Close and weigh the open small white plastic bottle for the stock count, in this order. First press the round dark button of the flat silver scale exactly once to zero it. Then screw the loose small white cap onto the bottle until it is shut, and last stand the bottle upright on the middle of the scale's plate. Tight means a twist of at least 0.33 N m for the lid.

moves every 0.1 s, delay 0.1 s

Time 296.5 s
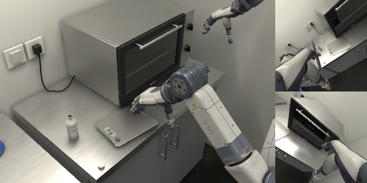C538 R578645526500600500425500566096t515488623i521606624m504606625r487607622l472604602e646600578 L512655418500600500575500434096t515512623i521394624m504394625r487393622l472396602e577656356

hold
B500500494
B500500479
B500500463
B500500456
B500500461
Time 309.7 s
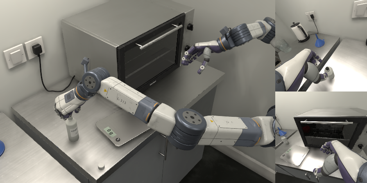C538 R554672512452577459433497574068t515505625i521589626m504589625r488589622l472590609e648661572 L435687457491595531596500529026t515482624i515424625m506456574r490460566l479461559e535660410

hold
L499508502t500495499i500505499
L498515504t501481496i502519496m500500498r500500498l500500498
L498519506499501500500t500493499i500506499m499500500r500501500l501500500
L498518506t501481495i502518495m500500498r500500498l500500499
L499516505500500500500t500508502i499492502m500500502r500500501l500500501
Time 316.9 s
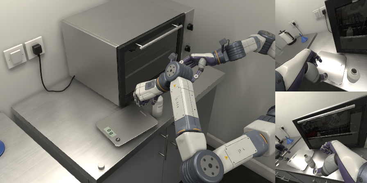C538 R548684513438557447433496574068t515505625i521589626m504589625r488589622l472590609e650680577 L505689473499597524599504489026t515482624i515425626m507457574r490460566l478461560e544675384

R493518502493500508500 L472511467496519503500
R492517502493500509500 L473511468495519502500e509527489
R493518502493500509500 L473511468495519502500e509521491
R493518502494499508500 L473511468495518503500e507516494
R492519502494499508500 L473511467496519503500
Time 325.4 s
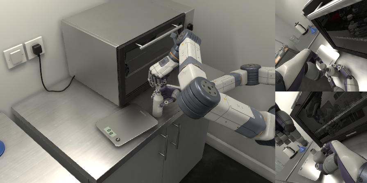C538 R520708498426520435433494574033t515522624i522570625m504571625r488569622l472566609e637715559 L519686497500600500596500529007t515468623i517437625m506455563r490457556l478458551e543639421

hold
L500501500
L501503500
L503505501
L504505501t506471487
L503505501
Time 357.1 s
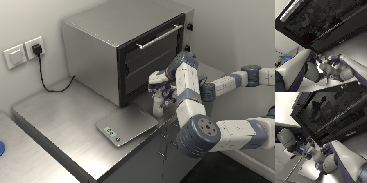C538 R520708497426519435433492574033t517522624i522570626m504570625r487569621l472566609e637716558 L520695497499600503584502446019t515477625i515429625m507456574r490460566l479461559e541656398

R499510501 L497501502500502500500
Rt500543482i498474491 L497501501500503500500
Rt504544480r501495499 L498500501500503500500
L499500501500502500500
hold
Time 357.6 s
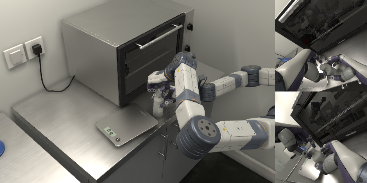C538 R520709497426519435433492574032t518522624i522570626m504570625r488569621l472566609e637716558 L520695497499600503582503443019t515477625i515429625m507456574r490460566l479461559e541656398

L499501500
R498510501
L498501500
hold
R499510500t501543481
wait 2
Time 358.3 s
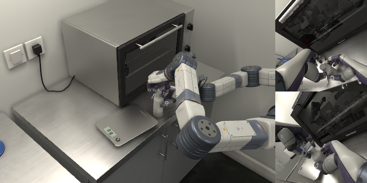C538 R520709497426519435433492574032t519523624i523570626m504571625r488569621l472566609e637717558 L520695497499600503582503443019t515477625i515429625m507456574r490460566l479461559e541656398

R498510501 L498502501
L497503501
hold
L498501501
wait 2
Lt500488500i501511500
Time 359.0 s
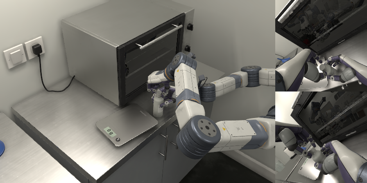C538 R520709497426519435433492574032t519523624i523570626m504571625r488569621l472566609e637717558 L520696497499600503582503443019t515477625i515429625m507456574r490460566l479461559e541656398

Lt501488497i501510498m499500499r500500499l500500499
Lt500498500i500503500m499500500r500500501l500501500
R499511500 Lt500494498i500504499
Lt502476493i503521493m500500498r500500498l500500499
Lt505461482i507535482m500500497l501500497
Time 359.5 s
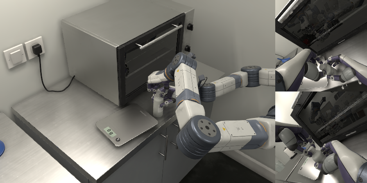C538 R520709498426519435433492574032t519523624i523571626m504571625r488569621l472566609e637717558 L520696497499600503582503443010t515472624i516437625m506456574r490460566l479461559e541656398

Lt506455477i508539477m500500497r500500497
Lm500500497r500500497l501500497
L498501501500505500500m500500497r500500497
L498501500500513500500i509539477m500500497r500500497l500500498
L497501500500518500500m500500497r500500497l500500498
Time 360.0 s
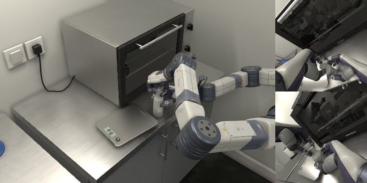C538 R520709498426519435433492574032t519523624i523571626m504571625r488569621l472566609e637717558 L520696497499600503579503439007t516469624i515438625m506456569r490460561l479461555e541657398

L497501500500519500500
L498501501500515500500t503458477m500500497r500499497l500499498
hold
Lt501458477i509540476m500500497
Lt500458478m500499498r499499499l500499499
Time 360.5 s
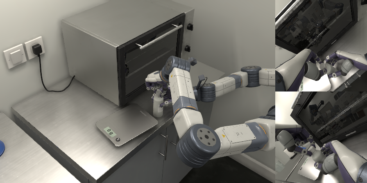C538 R520709498426519435433492574032t519523624i523571626m504571625r488569621l472566609e637717558 L519696497499600503563503422007t519469624i515438625m506456565r491459557l479460552e541661395

hold
L498501501500501499500
L498501501500506499500r500499499l500499499
L497501501500511500500
L497501500500509500500
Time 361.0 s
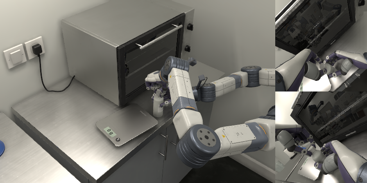C538 R520709498426519435433492574032t519523624i523571626m504571625r488569621l472566609e637717558 L519696497500600503559502419007t519469624i515438625m506455563r490458556l478459551e541662394

L498501500t499459478r500499500
hold
hold
L498501501500505500500t497459478
L498501500500509500500
L498501500501508500500
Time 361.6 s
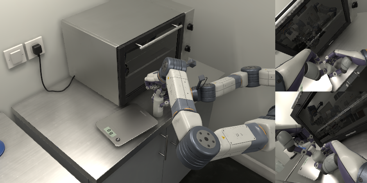C538 R520709498426519436433492574032t520523624i523571626m504571625r488569621l472566609e637717558 L519696497500600503552502415007t520468624i515438625m506455563r490457556l478458550e541663394

hold
L498501501500501499500t496459478i509541475
hold
hold
L498501500500505500500
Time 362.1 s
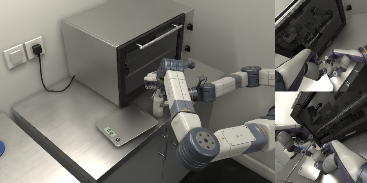C538 R520709498426519436434492574032t520523624i523571626m504571625r488569621l472566609e637717558 L519696497501600503547502412007t520468624i515438625m506455563r490457556l478458550e541663393

L498501500500509500500
L498501500500508500500t494459478i508542474
hold
hold
hold
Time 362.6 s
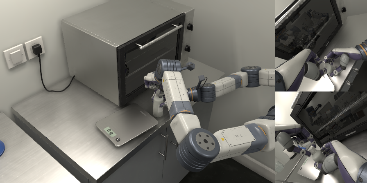C538 R520709498426519436434492574032t520523624i523571626m504571625r488569621l472566609e637717558 L519696497501600503539502408006t517468624i515438625m506455563r490457556l478458550e541664393

hold
Rt501545480r500494499 Lt511484491i505522485
R496508507 Lt511488494i504516489
Li503516489
Lt510486492i504517488
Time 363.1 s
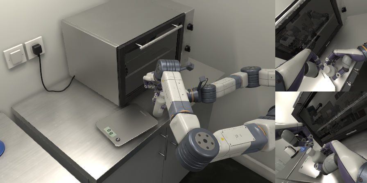C538 R521709496427519435432492573032t519521624i522566625m504569625r488571621l472566609e637717558 L518696497501600503539503408000t509442613i519460617m506453563r490457556l478458550e541664393

Li504518488
Lt509487492i504517488
R496509506 L501502499t506498499i501506496m500501501r500501502l500501501
R496510506 Lt502519508i498484504m500503505r500502506l501502505
R496511506 Lt499533511i497471507m500503509r500501506l501503506
Lt505534510i497469506r500501504l501501507
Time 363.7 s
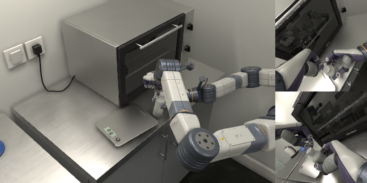C538 R521709496427519435433492573032t519521624i522567625m504569625r488571621l472566609e637717558 L518696497501600503538503408000t509444615i519456619m506455565r490458559l478460552e541664393

Li498481504m500500505r500500502
R499508501t496541482i498472489m501487495 L499501500500499500500t504508501i499494500r500500502
R499509502 Li500501500r500500502l500500501
R499510502 L499501500500497500500r500500502
L499501501500487499500t501500500
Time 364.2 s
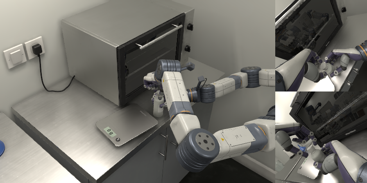C538 R520710497426519435433492574031t523524624i522569626m504570625r487570621l472566609e637718558 L519696497501600503539503408020t514477625i516428625m506456574r490459564l479461559e541664393

L499501501499474499500i499501501r500501501
R499511502t494541482 L499501501499461499500
L499500501499454499500i499501500
Rt498542481i498475491m500488496 L499500501500456499500e501470523
L498501501500465499500
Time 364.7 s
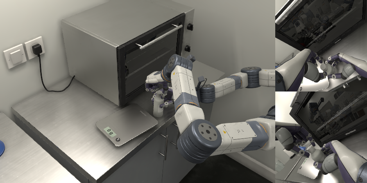C538 R520710497426519435433492574031t523524624i522570626m504570625r487570621l472566609e637718558 L519696497501600503579501439020t515477625i515429626m506456574r490460566l479461560e542656397

L498502501500481499500
L498501501499497500500
hold
hold
hold
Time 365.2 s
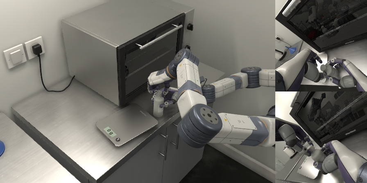C538 R520711497426519435433492574031t524524624i523570626m504570625r488570621l472566609e638718557 L519696497500600503593501464019t515477625i515429625m506456574r490460566l479461560e542650403

L501501501500502499500
L502501501500503499500
L501501501500503500500
L499501501500503500500
hold
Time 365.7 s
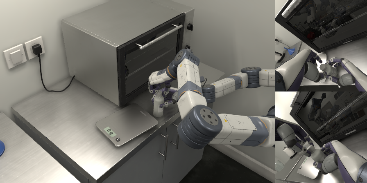C538 R520711497426519435433492574031t524524624i523570626m504570625r488570621l472566609e638718558 L520696497501600503592500461019t515477625i515429625m506456574r490460566l479461560e542650402

hold
hold
Lt500493499i500511500
hold
Lt500494500i500506500
Lt500499500i500502500
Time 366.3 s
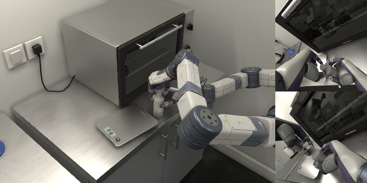C538 R520711497426519435433492574031t524524624i523570626m504570625r488570621l472566609e638718558 L520695497501600503592500460011t515473624i515437626m506456574r490460566l479461560e542650402

Lt502483495i503517494m500500499r500500499l500500499
Lt504467486i507533484m500500497r500500497l500500497
Lt506458478i509541475l501500497
L499501501m500500497r500500497
L499501501500505500500t504459478i509542474m500500497r500500497l501499498
L498501501500513500500t504460479m500500497l501500498
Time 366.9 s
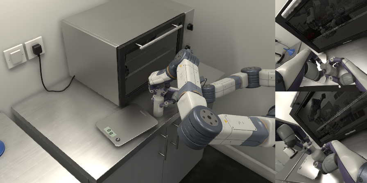C538 R520711498426519435433492574030t525525623i523570626m504570625r488570621l472566609e638718558 L520696497501600503592500460006t516469624i515439625m506456571r490460563l479461557e542650402

L498501500500518499500m500500497r500500497l500500498
L498501500500519499500t504463481i509541476m500500497l500500498
L498501501501514500500t502469486i508536481m500500497r500499497l500500498
L499501501501507500500t500467484i508538479m500500497l500499498
Lt499467485i508537480m500500497
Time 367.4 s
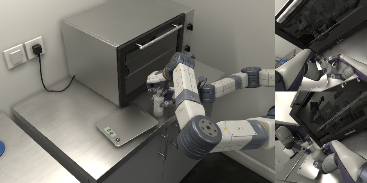C538 R520710498426519435433492574030t525525623i523570626m504570625r488570621l472566609e638718558 L520695497502600503578500438006t519468623i515439625m506456566r491460559l479460553e541656397

L499501501t498468485m500499498r499499499l500499499
Lt498468486l500499499
Lt498476490i506528487
Lt499491498i502510497r501500500
R498510500 Lt500501500i500499500m500501501l500501501
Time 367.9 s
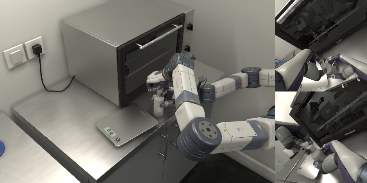C538 R521711498426519435433492574030t525525623i523570626m504570625r488570621l472566609e638718558 L520695497502600503577501436007t519469624i515438625m506455563r490459557l478459551e541657397

Lt501502500i500497500
R498511501 Lt501503499i500496499
Lt498507500i500493500m500499503r499501504l500500503
Lt497506500i500494500m500500504
Lt497503500i500497500m500500506r499499505l500500502
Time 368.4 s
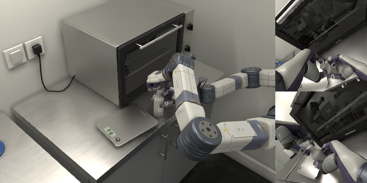C538 R520711497426519435433492574030t525525623i523570626m504570625r488570621l472566609e638718558 L520695497502600503577501436017t518475624i515431625m506455566r490460559l478460554e541657397

L498502500499499500500t498500501m500500506r500500505l501502503
L498502500499492499500m500500502r500500504l501502503
L498501501500483499500t499500500m500500502r500501503l501501504
L498501501500472499500t499500500m500500502l500500502e501481518
L499501501499466499500
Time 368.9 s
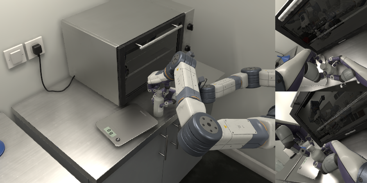C538 R520711497426519435433492574030t525525623i523570626m504570625r488570621l472566609e638718558 L520695497502600503587500450019t516477624i515429625m506456572r490460566l479462559e542654399

L499501501499469499500m500500502
L498501501499476499500
L498502500500489499500
L498502500500500500500
L498501500500504500500
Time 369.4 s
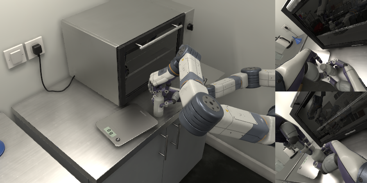C538 R520711497426519435433492574030t525525623i523570626m504570625r488570621l472566609e638718558 L520696497502600503599498487019t515477625i515429625m507456574r490460566l478462559e543644409

hold
hold
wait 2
L498502502500501500500
L498502504500502500500
L499502503499503500500
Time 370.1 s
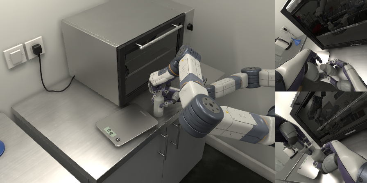C538 R520711497426519435433492574030t525525623i523570626m504570625r488570621l472566609e638718558 L520695497502600503599499484019t515477625i515429625m507456574r490460566l478462559e543645408

L499501502499503500500
L498501501500502499500
hold
L498501500
hold
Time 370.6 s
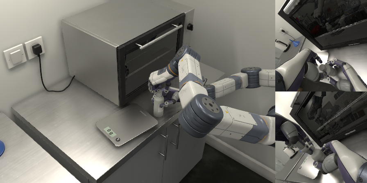C538 R520711497426519435433492574030t525525623i523570626m504570625r488570621l472566609e638718558 L520695498503600503598498480019t515477625i515429625m507456574r490460566l478462559e542645408

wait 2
L498502500500501500500
L498502500500502500500
L498501500500503500500
L498501500500503500500
L498501500500502500500
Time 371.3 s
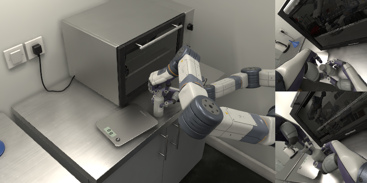C538 R520711497426519435433492574030t525525623i523570626m504570625r488570621l472566609e638718558 L520695498502600503597498478019t515477625i515429625m507456574r490460566l478462559e542646407

L498502500500501500500
hold
hold
hold
L499501501500501500500
L499500502500502500500
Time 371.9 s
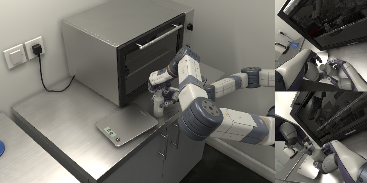C538 R520711497426519435433492574030t525525623i523570626m504570625r488570621l472566609e638718558 L520696498502600503597499475019t515477625i515429625m507456574r490460566l478462559e542646406

L499500502500503499500
L498501501500503499500
L498502500500502500500
hold
hold
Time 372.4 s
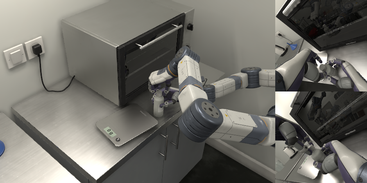C538 R520711497426519435433492574030t525525623i523570626m504570625r488570621l472566609e638718558 L520695498502600503596499471019t515477625i515429625m507456574r490460566l478462559e542647405

L498501501
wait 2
Lt500494500i500505500
Lt500489500i500511500
Lt500495500i500507500
Lt501489497i501509497m500500499r500500499l500499499
Lt503473489i504523490m500500497r500500497l501499498
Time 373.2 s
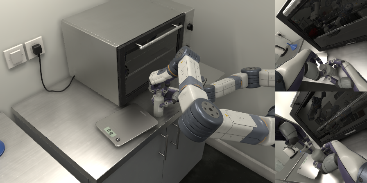C538 R520711497426519435433492574030t525525623i523570626m504570625r488570621l472566609e638718558 L520695498502600503596499471010t515472625i515436626m507456574r490460566l478462559e542647405

Lt505460479i507535480l501499497
L498501501500502500500t506459478i508536479m500500497r500500497
L498501500500509500500t505459478i508539478m500500497r500500497l500500498
L498501500500516499500m500500497r500500497l500500498
L498501500500518499500m500500497r500500497l500499498
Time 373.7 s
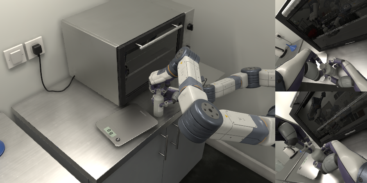C538 R520711498426519435433492574030t525525623i523571626m504570625r488570621l472566609e638718558 L520695498502600502594499466006t516468624i515437624m507456570r490460562l479460556e542648404

L498501501500517500500m500500497r500499497l501499498
L498501501500511500500
Lm500500497r500499498l500499498
hold
Lt500460479m500500497r500499498
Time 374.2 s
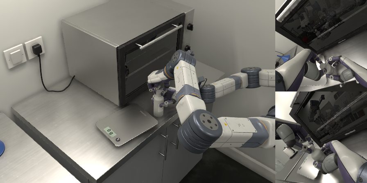C538 R520711498426519435433492574030t525525623i523571626m504570625r488570621l472566609e638718558 L520695498503600501584498446006t519468624i515437624m507456566r490459558l479459552e542653400

hold
L498501500500504500500
L498501500500510500500i508539477m500499500r499498499l500500499e498510495
L498501500500511500500
L498501501
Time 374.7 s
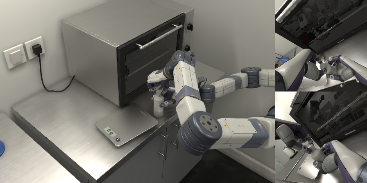C538 R520711498426519435433492574030t525525623i523571626m504570625r488570621l472566609e638718558 L520695498503600501581498441006t520467624i515437624m507455563r490458556l478458551e541654399

Lt497461479i508540477
hold
hold
L498501500500505499500
L498501500500509499500t495461479
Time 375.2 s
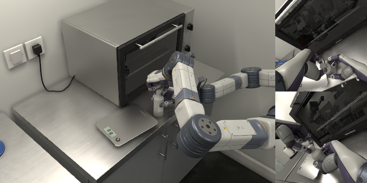C538 R520711498426519435433492574030t525525623i523571626m504570625r488570621l472566609e638718558 L520695498503600501578499437006t521467624i515437624m507455563r490457556l478458551e541655398

L498501500500507500500
hold
hold
L498501501500506499500
L498501501500510499500
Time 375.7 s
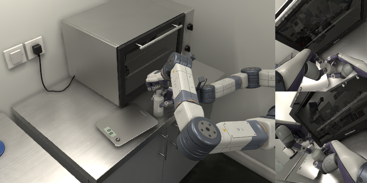C538 R520711498426519436433492574030t525525623i523571626m504570625r488570621l472566609e638718557 L520695497503600501573498431006t521467624i515437624m507455563r490457556l478458551e541657397

L498501500500508500500t493461479i508541476
hold
hold
hold
Rt497522493i498486496m500494498r500497499 L498501501500489499500
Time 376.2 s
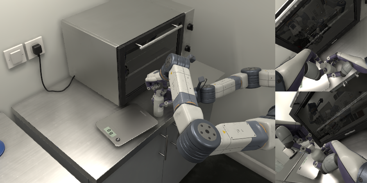C538 R520711498426519436434492574030t525525623i523571626m504570625r488570621l472566609e638718557 L520695497503600501566498425006t521467624i515437625m507455563r490457556l478458551e541658396

Rt500501500i500499500m500499500r500500501 L498501501499477499500t492461479i508541475
Rt500498500i500502500m500502500r500502500l500502500 L499501501499471500500e501481515
Rt498496500i500504500m500504500r500504500l500505500 L499501501499472500500
Rt495490500i500509500m500510500r500510500l499511501 L499501500499482500500t503464481
R502499502t491483500i499513500m500514500r500514500l499519500 Lt515466484i505539477
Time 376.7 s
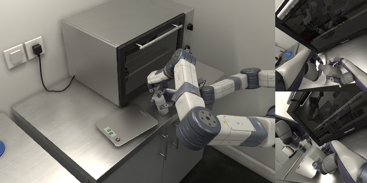C538 R520713498426520435433493574040t527519624i522575626m504574625r487573621l472570609e638719557 L519696498504600501591497458000t497463620i518441623m507455563r490457556l478458551e542651402

R510497509t488485500m500510500l501515500 Lt523466485i504531482
R519494518t488492500e517495521 L500498498t528466485i504526485
R526492525t489499500i499501500e523493527 L500487499t529465484i503524485
R527490525t492503500e525493527 L498475498t530466485i503523486
R523491519t500506500e522495521 L487473493t527470490i503521488m500500499
